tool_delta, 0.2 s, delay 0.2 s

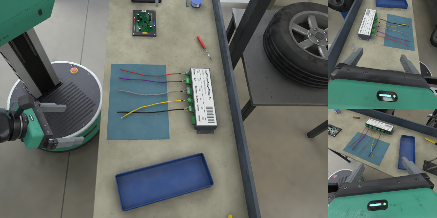R -200 669 286, 69 64 33, 54 -15 -83, 110. L 93 735 843, 4 63 -77, -100 2 -4, 110. Camera 937, 7 89 45, 100 -8 0

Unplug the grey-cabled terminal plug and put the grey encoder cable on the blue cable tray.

R533475593491500513459 L500500500500500500500
